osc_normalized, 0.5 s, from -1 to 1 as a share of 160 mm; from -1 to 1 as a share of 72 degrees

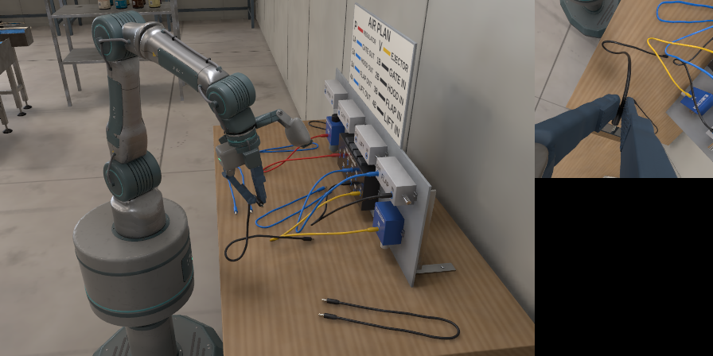R 397 -289 1075, 20 1 -98, 91 38 19, 8. Base. Camera 414 -1222 1663, 0 87 -50, 100 -1 -1

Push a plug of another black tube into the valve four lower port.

[0.337, 0.721, -0.152, -0.056, 0.051, 0.262, 0.86, 0.000, 0.000, 0.000]
